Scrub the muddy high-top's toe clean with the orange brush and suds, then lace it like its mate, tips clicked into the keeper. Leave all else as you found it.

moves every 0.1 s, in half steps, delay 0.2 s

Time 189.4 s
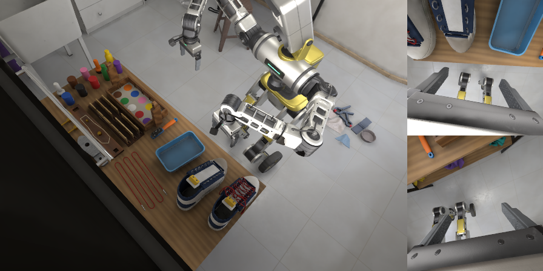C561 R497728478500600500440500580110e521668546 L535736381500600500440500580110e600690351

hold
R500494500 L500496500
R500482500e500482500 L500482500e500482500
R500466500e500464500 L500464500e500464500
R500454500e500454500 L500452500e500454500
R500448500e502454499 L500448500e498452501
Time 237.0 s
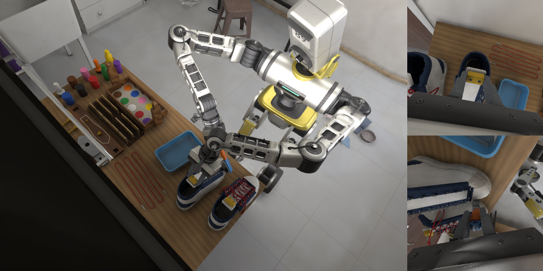C561 R531743366528583452536537585022e486676453 L504730328468589468429500571034e592677331

R501506496501502502500
R486478515
R479464526
R483468525
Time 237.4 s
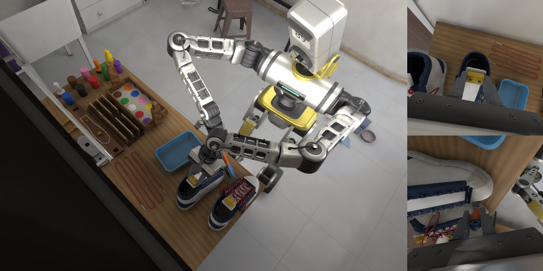C561 R534747362528583452536537585022e486677449 L504730328468589468429500571034e592677331

R497494503501500502500
R511520484e499494466
R517534475501500502500
R518534477
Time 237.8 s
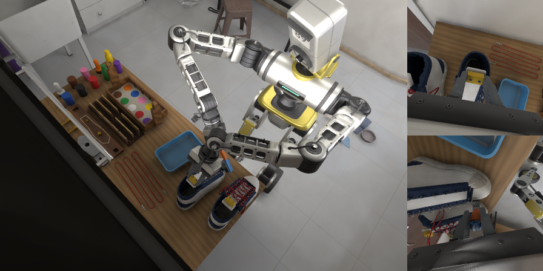C561 R531743366527583452536538585022e487675453 L504730328468589468429500571034e592677331

R511522488
R503508497
hold
hold
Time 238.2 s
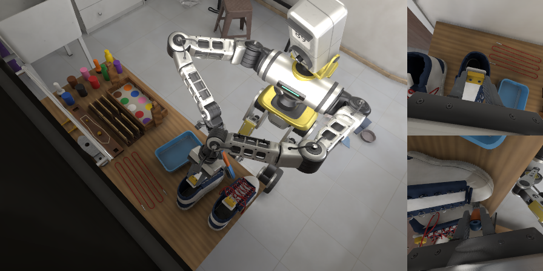C561 R534748362527584452536538585022e486676447 L504730328468589468429500571034e592677331

R514460497501502504500
R527424498502500506500
R523428505496486514500
R506456513490470522500e506474513
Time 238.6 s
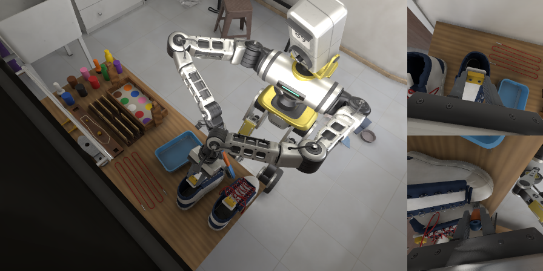C561 R536743361525584452536538585022e487672446 L504730328468589468429500571034e592677331

R494476519487458530500e504482524
R488486521486452534500e502490531
R487490523486448534500e502496533
R485488524486448534500
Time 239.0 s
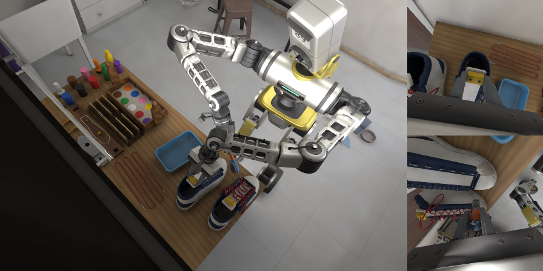C561 R537734365521585451507548587022e488668451 L504730328468589468430500571035e592677331

R487488523484448535500
R486490521485448537500
R487490523485448537500
R485488524484448535500
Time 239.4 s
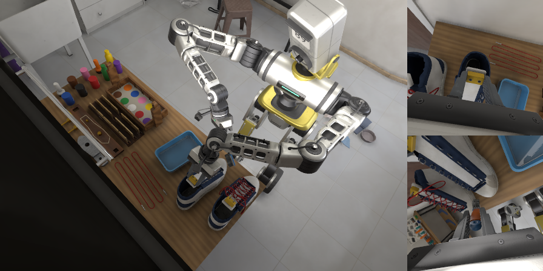C561 R534732369518584449467554577022e488669457 L504730328468589468430500571035e592677331

R484488522486448534500
R486488521487448536500e509504539
R485486520485448537500
R483482518485448537500
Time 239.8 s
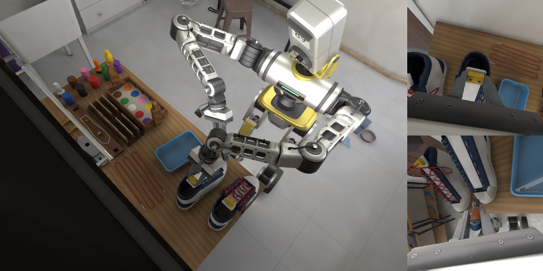C561 R531729375517583446424545546022e490671469 L504730328468589468430500571035e592677331

R480478517485448537500
R478478516484448535500
R478480518484448535500
R481480519485448537500
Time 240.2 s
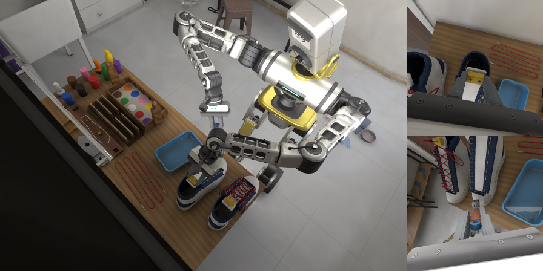C561 R527726378516581443405528513022e491674476 L504730328468589468430500571035e592677331

R484482520485448537500
R487488523487448536500
R496500531487448536500
R505512534486452534500
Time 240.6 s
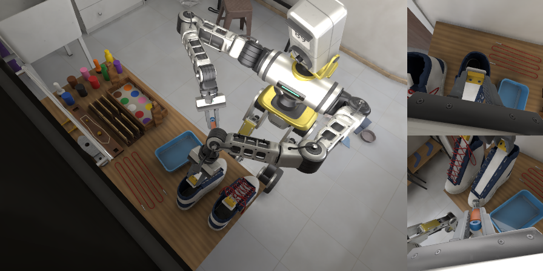C561 R523721383518578440405497469022e496681487 L504730328468589468430500571035e592677331

R505510522490470522500
hold
hold
hold
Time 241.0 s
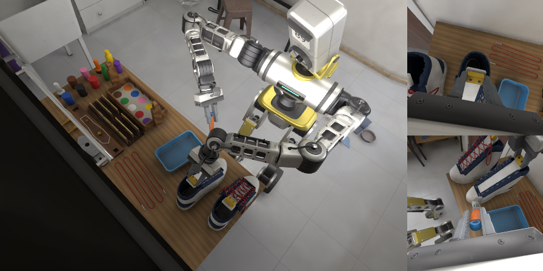C561 R523722388519577439419477446022e499686493 L504730328468589468429500571035e592677331

R499496473514502516500
R498490444528504535500
R513504439533506542500e445408333
R532532458530506541500e467444325
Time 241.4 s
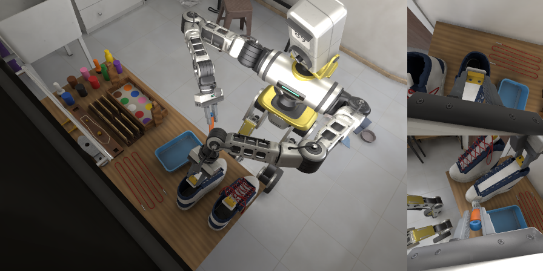C561 R523722386515580442420475445022e496682488 L504730329468589468429500571035e592677331

R546552474530504541500e489458314
R546556479533504542500
R542554480533506544500
R537546473536506545500
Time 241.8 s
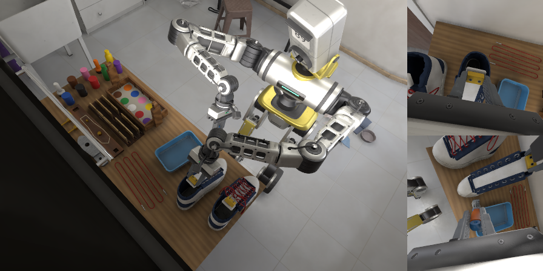C561 R530729376482592466429464439022e490664439 L504730328468589468429500571035e592677331

R535536465537506547500
R530532465530504541500
R525534468523502532500
R511538477515502518500
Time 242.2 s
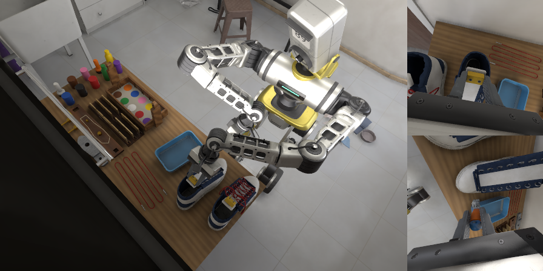C561 R536738370454588489438459433022e503662408 L504730328468589468430500571035e592677331

R501540485506500506500
R496532489
R499520490
hold
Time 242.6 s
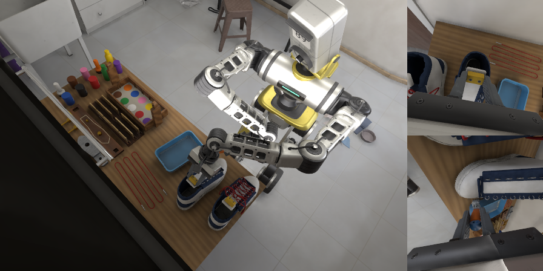C561 R539747365440580500443458429022e515668393 L504730328468589468429500571035e592677331

hold
R501502497
hold
hold
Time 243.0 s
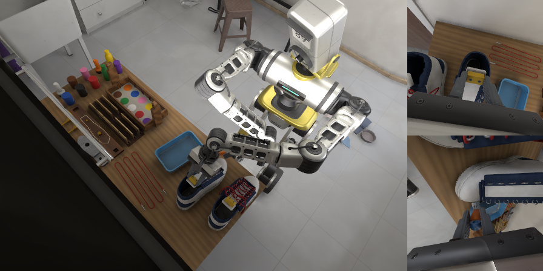C561 R539748364440580501443458429022e516669392 L504730328468589468430500571034e592677331

R501502497497498497500
R501502496494496496500
hold
hold
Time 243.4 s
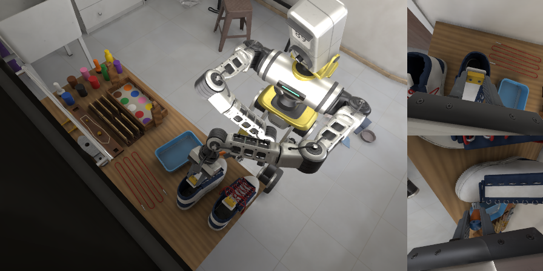C561 R539748364440580500443458429022e516669393 L504730328468589468430500571034e592677331

hold
R511490496497498497500e504488501
R520478496496496495500
R526472496496496495500
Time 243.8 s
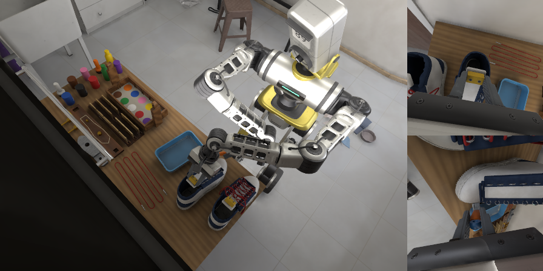C561 R539748364441581499443458429022e515669393 L504730328468589468430500571034e592677331

R520478498496496495500
R500500500
R478522503
R468534506
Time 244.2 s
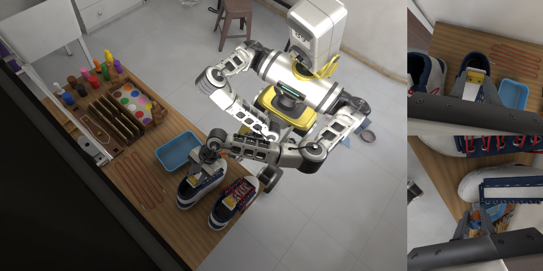C561 R543744363443582496444458429022e516666393 L504730328468589468430500571034e592677331

R472530505499498498500
R494506502
R520480496
R534466493497500499500
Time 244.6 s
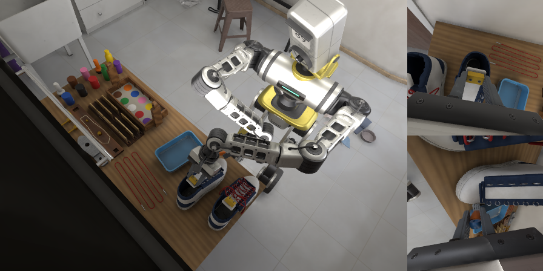C561 R538749364445583495444458429022e512668396 L504730328468589468430500571034e592677331

R532470494
R506494498
R480520502
R466534507
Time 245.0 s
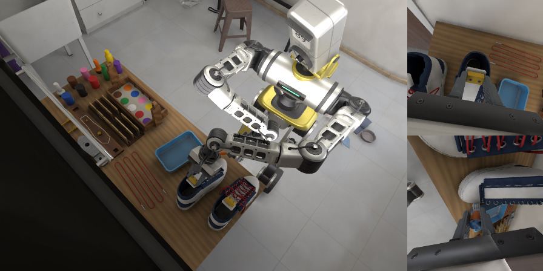C561 R543744363445583495443458429022e515666394 L504730328468589468430500571035e592677331

R470530506499498498500
R496506501
R522480495
R534466493e522478489
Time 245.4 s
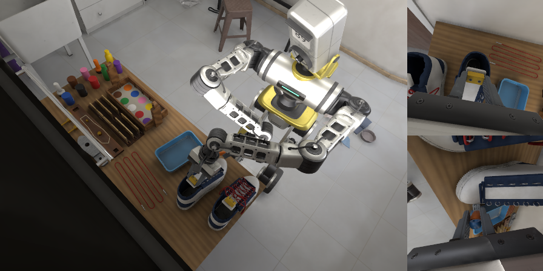C561 R538749364445584494444458429022e511669396 L504730328468589468430500571034e592677331

R530470494e518478492
R506494498497498499500
R480520502
R466534507
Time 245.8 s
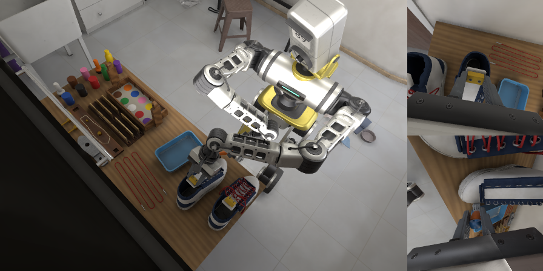C561 R543744363446584494444458429022e515665394 L504730328468589468430500571035e592677331

R470532506
R496506499
R522480495499500498500
R534466493
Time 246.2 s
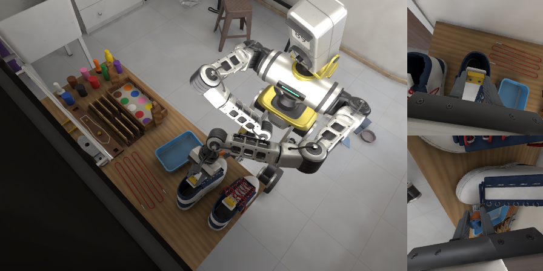C561 R538749364446584493444458429022e511668397 L504730328468589468430500571034e592677331

R530470494
R506494498
R480520504
R466534507
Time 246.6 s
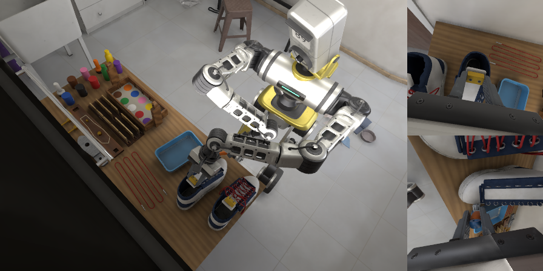C561 R544744363447584493444458429022e514666395 L504730328468589468430500571035e592677331

R470530506497498499500
R494506502
R522480495
R534466493
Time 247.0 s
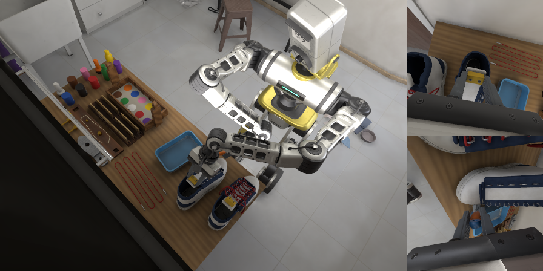C561 R538749364447584492444458429022e511668397 L504730328468589468430500571034e592677331

R530470494
R504494499499500498500
R480520502e490506508
R468534506e483510512
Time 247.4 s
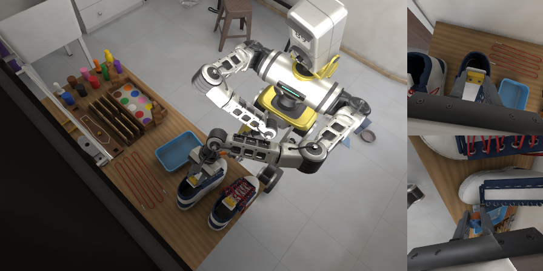C561 R543744363447584491444458429022e513666395 L504730328468589468430500571035e592677331

R471530508
R494506502
R520480496
R534466493
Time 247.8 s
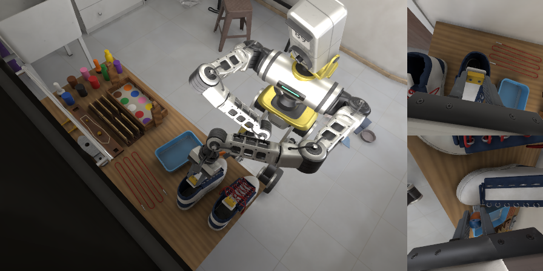C561 R538750364448585491444458429022e510668398 L504730328468589468430500571034e592677331

R532466496499498498500
R520480498
R506494498500500500500
hold
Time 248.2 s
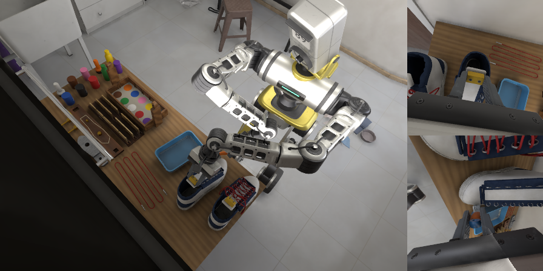C561 R544744363449585490444458429022e513665396 L504730328468589468430500571035e592677331

hold
R478478524493498492500
R458456545484498482500e428464593
R455458549475496470500e413464632
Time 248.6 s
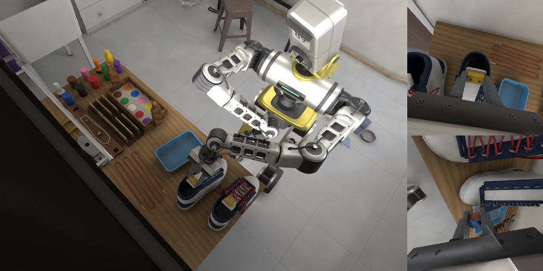C561 R544743363449586490444458429022e511664399 L504730328468589468430500571035e592677331

R465470541470494461500e414492655
R468464530469494458500
R459446516467496456500
R453438511467496456500
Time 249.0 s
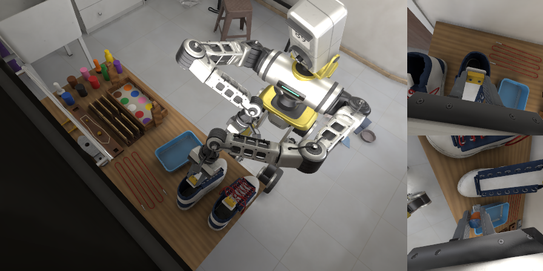C561 R536735372468591474437459434022e496660422 L504730328468589468430500571035e592677331

R453448522467494458500
R455460536467494458500
R468480551467494456500
R485500564466494454500
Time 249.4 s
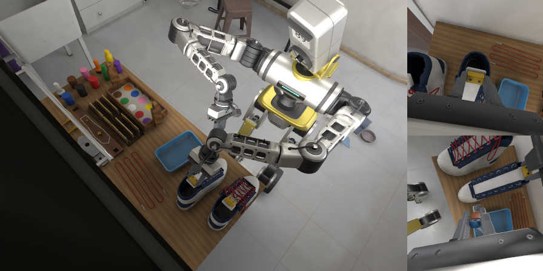C561 R526722377503586449427467441022e490675473 L504730328468589468430500571035e592677331

R498508558472496465500
R499506530484500484500
hold
hold
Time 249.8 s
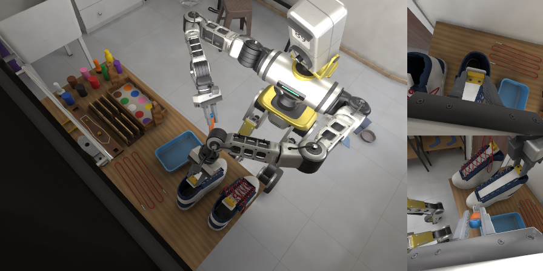C561 R523722388527568432420476445022e503688498 L504730328468589468430500571035e592677331

hold
R456494500496526495500
R415492499495554491500
R402496503494564489500e526516527
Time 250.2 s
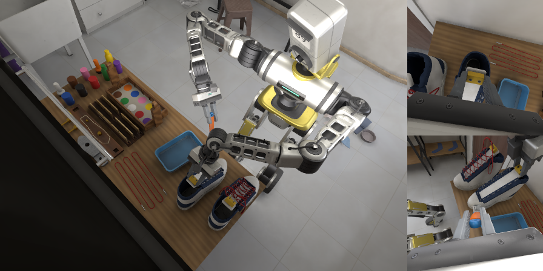C561 R523722388527567431420476445022e503688498 L504730328468589468430500571035e592677331

R409500505493566492500e520518516
R412504508493566492500
R415506509493564492500
R418510513492564490500
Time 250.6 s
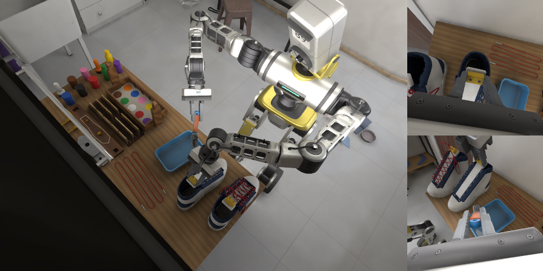C561 R504721389499563423403481485022e508691503 L504730328468589468430500571035e592677331

R418512514492564490500
R422514518491562492500
R425522523491554497500
R440544537489536504500
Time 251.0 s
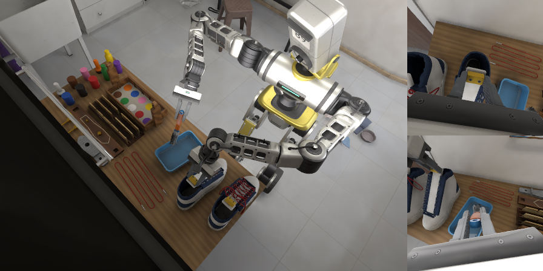C561 R486723391467560427406488533022e508691503 L504730328468589468430500571035e592677331

R459566549484520509500
R470576556484514514500
R473574553486510515500e533514525
R480568540486506515500e519512513
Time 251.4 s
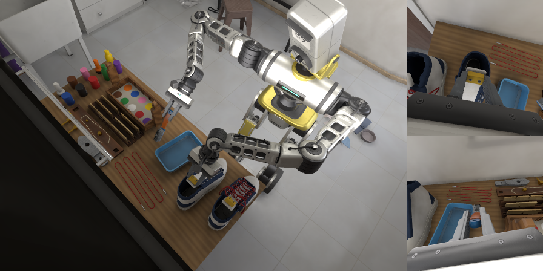C561 R473733398446553435420491559022e510692505 L504730328468589468430500571035e592677331

R489562531485502513500e510514505
R494556525488500515500e489498491
R495556523490500514500e458476468
R504554520491502511500e439466449
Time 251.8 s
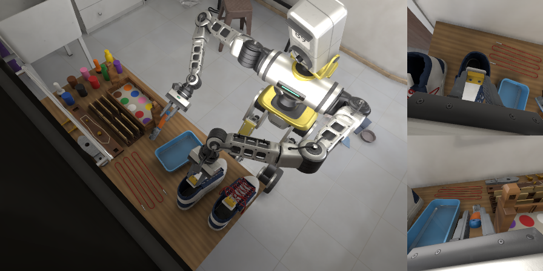C561 R469748408438540433424490564022e516696509 L504730328468589468430500571035e592677331

R513550519494504508500
R515558520497506505500
R511558515497506505500
R509548510497506503500e461522439
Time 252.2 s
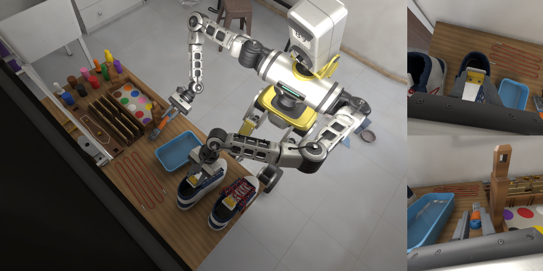C561 R469759413434529431426487566022e505690500 L504730328468589468430500571035e592677331

R506536504499504503500e479524461
R501530504499504503500e486524469
R501530502497504503512e489526472
R500520500
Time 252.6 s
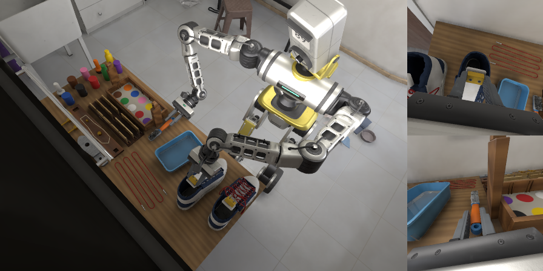C561 R472771415430525433429486569022e495695485 L504730328468589468430500571035e592677331

R502508499
R500500500
hold
hold
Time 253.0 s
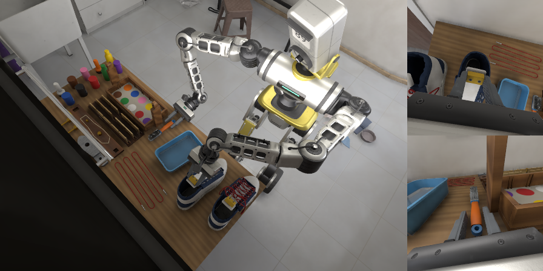C561 R472774415429523434430486571034e494698482 L504730328468589468430500571035e592677331

hold
R501488502503502478500 L500500500500500500520
R501474504510504459500 L501496502
R502462499515502457500 L512470511
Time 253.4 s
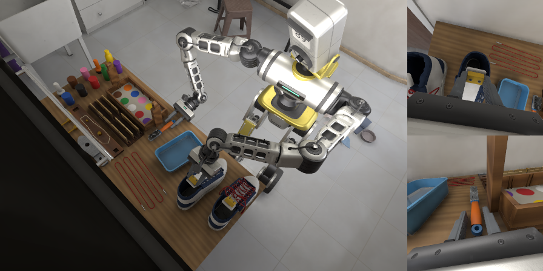C561 R472774415429524434430486570034e494698483 L504730328468589468430500571035e592677331

R506458492520500464500e550460568 L521442520e515458495
R506456487522500470482e533468544 L524440522498502501473
R506460487521500474500e520472523 L521468520496510499500e509474495
R504458486520500479500e512476511 L518490517493516498500
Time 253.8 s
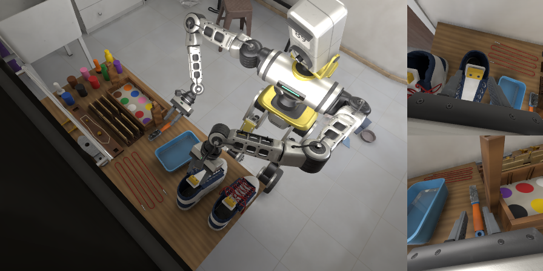C561 R472767415437550440430499572034e504688499 L506724331468589468430500571055e594672330

R506460487522500478500e503480501 L520498515491520497500e510494491
R504446475521500480500e495486491 L520506516487526498500
R509442470521500480500 L520520516485530499500
R509430463520500479500 L521524518482536497500
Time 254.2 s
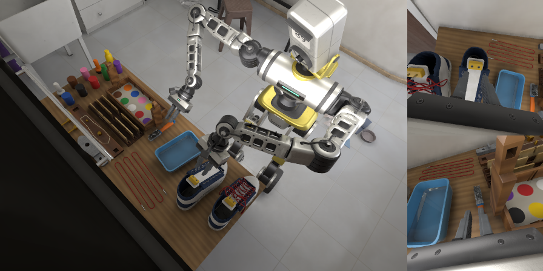C561 R473756412449571451430500572016e506682501 L511719335465588467440506579028e598668327

R510420459522500476500 L524528522482540496500
R511414456523500473500 L527532525480544496500
R513410456525498473500 L527532523478544497500e520496485
R513434449527486479500 L527530525478544497500
